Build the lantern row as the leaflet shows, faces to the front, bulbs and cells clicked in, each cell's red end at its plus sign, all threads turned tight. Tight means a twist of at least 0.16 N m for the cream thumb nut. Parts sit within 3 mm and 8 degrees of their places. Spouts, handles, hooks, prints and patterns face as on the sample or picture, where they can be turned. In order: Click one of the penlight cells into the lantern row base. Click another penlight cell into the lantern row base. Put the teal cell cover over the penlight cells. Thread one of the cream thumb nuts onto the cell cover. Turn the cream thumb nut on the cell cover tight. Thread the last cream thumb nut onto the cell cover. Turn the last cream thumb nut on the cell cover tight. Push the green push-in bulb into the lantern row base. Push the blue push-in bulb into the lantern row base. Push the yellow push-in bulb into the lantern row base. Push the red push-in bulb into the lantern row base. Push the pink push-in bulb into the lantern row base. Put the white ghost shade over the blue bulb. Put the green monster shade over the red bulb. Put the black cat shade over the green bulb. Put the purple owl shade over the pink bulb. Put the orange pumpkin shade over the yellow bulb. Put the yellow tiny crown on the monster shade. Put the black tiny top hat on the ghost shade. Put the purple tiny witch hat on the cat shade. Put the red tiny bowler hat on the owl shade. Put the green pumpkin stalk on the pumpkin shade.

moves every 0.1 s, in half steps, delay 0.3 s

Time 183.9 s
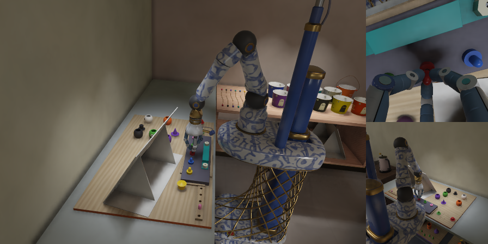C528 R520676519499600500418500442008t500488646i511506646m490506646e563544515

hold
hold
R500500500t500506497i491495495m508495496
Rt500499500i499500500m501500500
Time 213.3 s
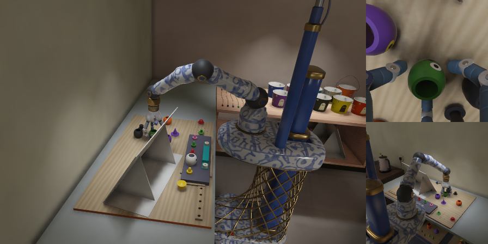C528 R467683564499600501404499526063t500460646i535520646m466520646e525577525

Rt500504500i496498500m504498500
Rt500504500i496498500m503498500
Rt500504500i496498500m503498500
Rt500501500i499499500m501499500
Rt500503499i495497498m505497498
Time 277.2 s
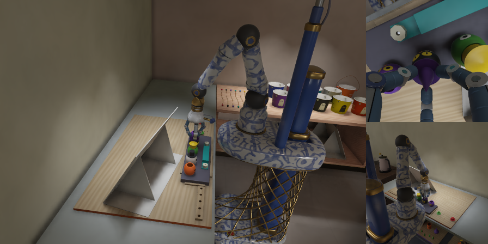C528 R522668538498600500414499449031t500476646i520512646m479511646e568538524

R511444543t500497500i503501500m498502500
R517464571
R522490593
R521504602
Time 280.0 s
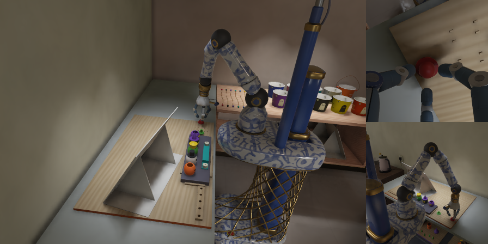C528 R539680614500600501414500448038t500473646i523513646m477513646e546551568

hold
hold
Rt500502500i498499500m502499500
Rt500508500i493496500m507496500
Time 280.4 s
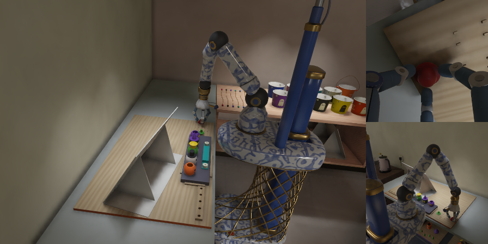C528 R539684614500600501414500448038t500473646i523513646m477513646e545553570

Rt500501500i498499500m502499500
Rt500505499i493497498m507496498
Rt500504500i497499500m503498500
Ri497498500m503498500
Rt500503501i498499501m502499501
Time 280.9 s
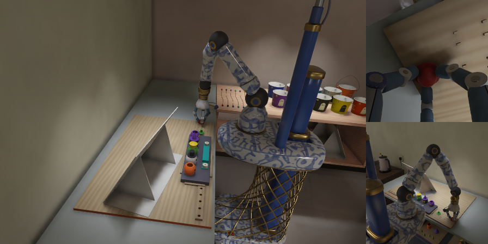C528 R539684614500600501414500448029t500477646i520511646m481511646e546553570

Rt500501499i498499499m503499499
Rt500504497i494496496m507496496
Ri493496496
Rt500506498i493496497m507496497
hold
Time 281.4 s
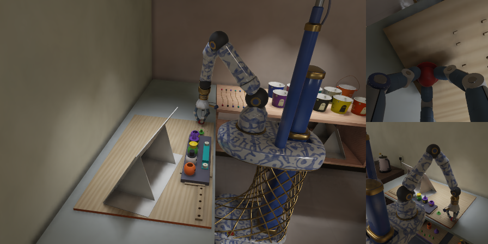C528 R539684614500600501414500448021t500481647i516510647m484509647e546552570

hold
hold
hold
R500480500
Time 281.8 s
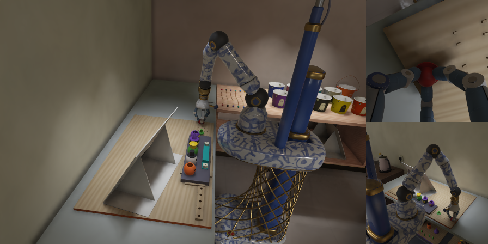C528 R539684614500600501414500448019t500482646i516509646m485509646e546553570

R499456498
R500430494e526464453
R496412486e538456440
R489416459e549454431
R485430429e558456427
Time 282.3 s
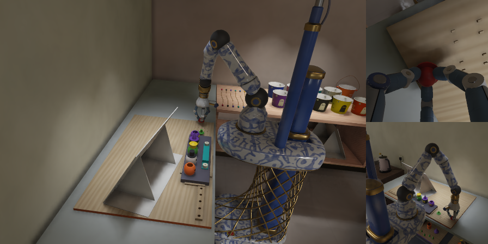C528 R539679614500600501414500448019t500482646i516509646m485509646e548550567

R478454407e557464431
R475476395e550474439
R475492391e541482449
R475498391e535486456
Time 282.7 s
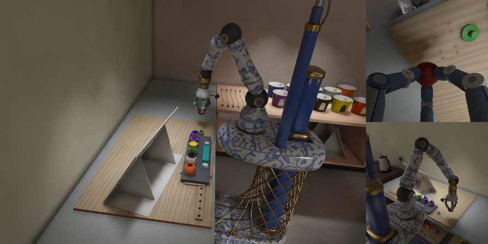C528 R536660603499600501414500448019t500482646i516509646m485509646e562538549

R475500389e532488461
R475500389e529492464
R475500397e521496469
R479504411e512500472
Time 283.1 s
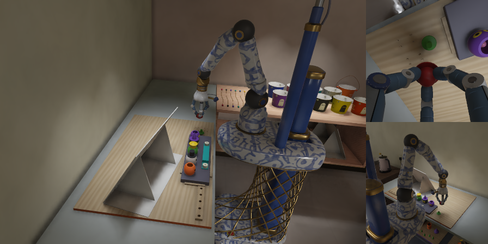C528 R531659579499600501414500448019t500482646i516509646m485509646e570535539

R487516442
R493524473
R496518493
hold
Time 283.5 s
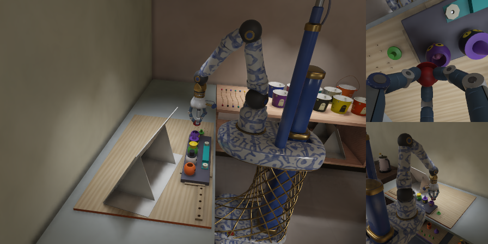C528 R526660558499600501414500448019t500482646i516509646m485509646e572535532

hold
hold
R500510500m506495497
R498520499
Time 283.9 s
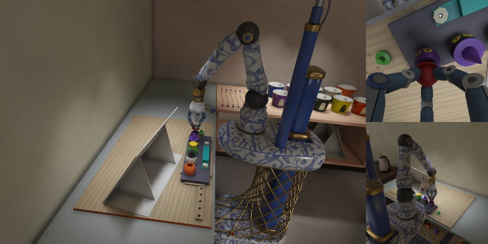C528 R525663557500600501414500448019t500482646i516509646m485509646e570536531

R498522499
R500518500
R502514501
R499512502
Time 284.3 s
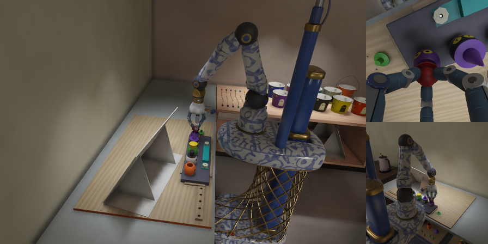C528 R525666556500600500414500448019t500482646i515509646m485508646e566537531

hold
R500502500
hold
hold
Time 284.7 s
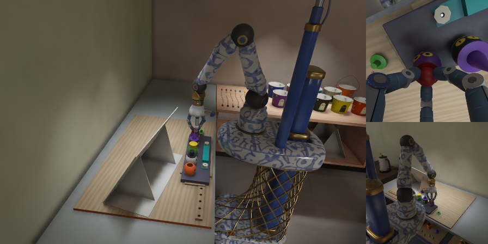C528 R525669557500600500414500448019t500482646i515509646m485508646e564539531

Rt500504498i495497498m505497497
R500498500t500501499i498499499m502499499
R500496500t500499500i501500500m499500500
R500496500t500499500i501501500m499501500
R500496500t500498500i502501500m498501500
R500494500t500498500i502501500m498501500
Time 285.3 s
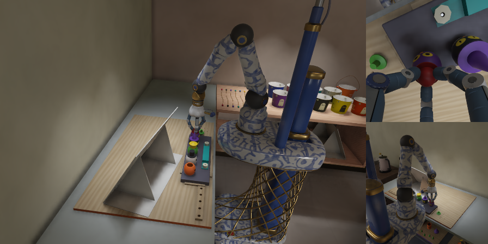C528 R525668557499600500414500448021t500481646i516509646m484508646e564539531

Rt500495500i505503500m495503500
R500498500t500495500
Rm496503500
Ri502501501
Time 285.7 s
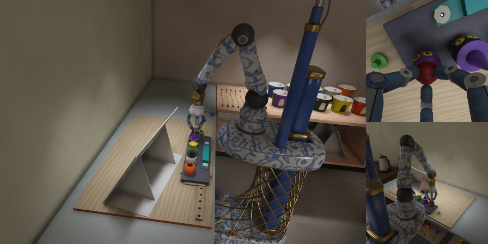C528 R525667557499600500414500448026t500479646i518510646m482510646e565538531

R500496500m499501501
R501482502
R504466507t500502500i498499500m502499500
R517468534t500504501i495497500m505498500
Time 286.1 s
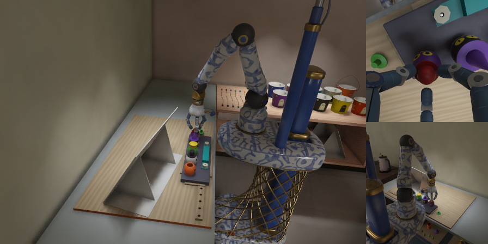C528 R525667557499600500414500448036t500474646i522513647m477513646e565538531

R530480563m505498500
R539498584t500501500i498499500m502499500e502494532
R544512589t500505498i494496497m506496497e479504529
R537534575502500501500t500502500i499500500m501499500
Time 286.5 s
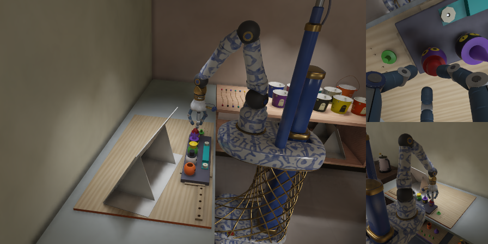C528 R529661564499600500414499448028t500477647i519511647m481511647e572535536

R526550555
R515548529
R506538510
R502520501
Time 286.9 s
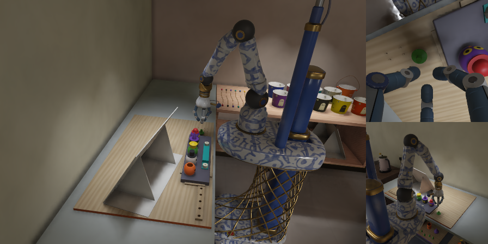C528 R536666579499600500414499448022t500480646i516509646m484509646e567536541

R500506500
hold
hold
R500516500
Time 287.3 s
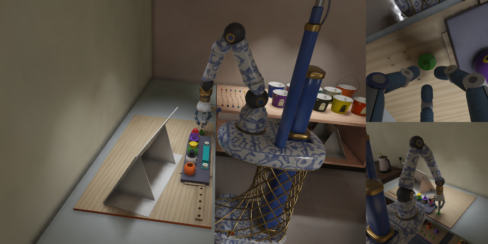C528 R537673581499600501414500448024t500480647i517510647m483510647e559539546

R500532500501500498500
R498540499
R498538499
R500528500
R502518501
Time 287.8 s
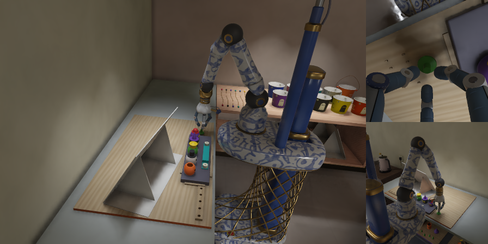C528 R537678581500600501414501448024t500480647i517510647m483510647e553543549

hold
R500502500
hold
Rt500506500i496497500m504497500
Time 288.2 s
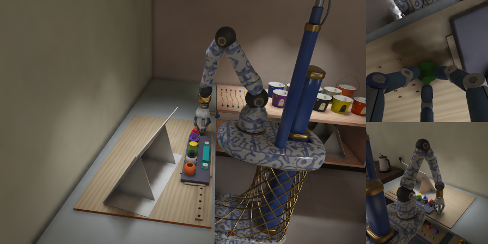C528 R537683581500600501414501448024t500480647i517510647m483510647e550545552

hold
Rt500506500i495497500m505497500
Rt500506500i495497500m505498500
Ri495497500m505498500
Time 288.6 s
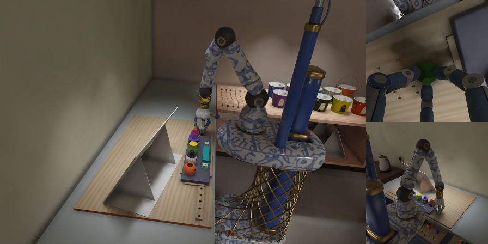C528 R537683581500600501414500448019t500483647i516509647m484509647e550545553

Rt500503498i496498498m504498498
Rt500505496i493496495m507495495
Rt500506496i492495494m508495494
hold
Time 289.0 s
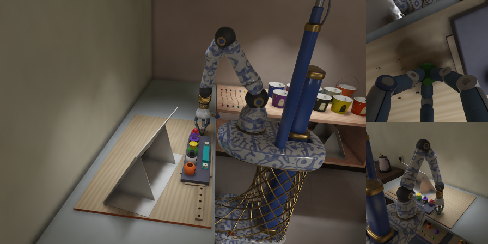C528 R537683581500600501414500448010t500488647i512507648m488507647e550545553

Ri493496496m507496496
hold
hold
R500480500
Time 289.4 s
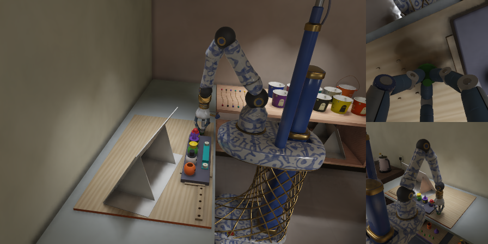C528 R537683581500600501414500448009t500488646i511506646m489506646e550545553

R500460500
R501436498
R499418496e568462449
R495410480e586460452
R490410460e604462469
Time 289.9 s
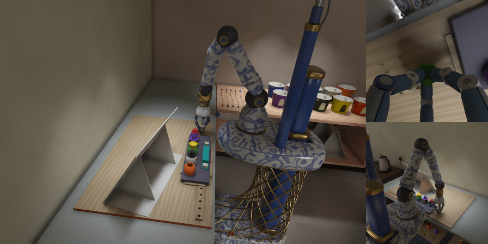C528 R537677581500600501414500448009t500488646i511506646m489506646e557541547

R486426438e603468489
R483448418e586478512
R479468405e561488519
R479482398
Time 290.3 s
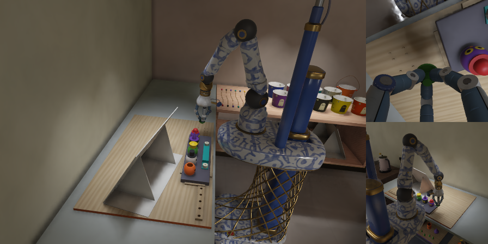C528 R535658575499600501414500448009t500488646i511506646m489506646e578532541

R477490396498500499500
R475494395
R475498395
R478500394
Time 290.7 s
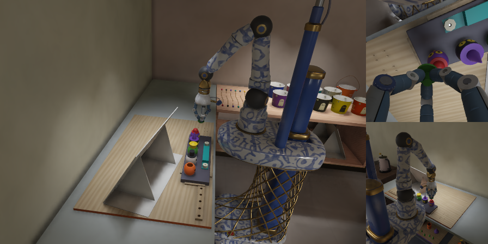C528 R532653557500600501414500448009t500488646i511506646m489506646e586531543

R478500394
R477500396e488512440
R477500396e489516435
R476500394
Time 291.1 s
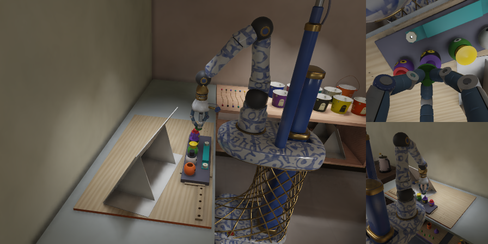C528 R526652532500600501414501448009t500488646i511506646m489506646e584532532

R475500395
R475500395
R475502395
R477506398
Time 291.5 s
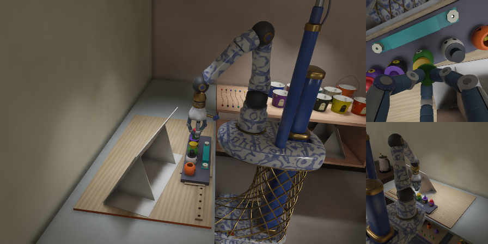C528 R521652509500600501414500448009t500488646i511506646m489506646e582536518

R482526418
R487546442e480536445
R492548471
R495538488
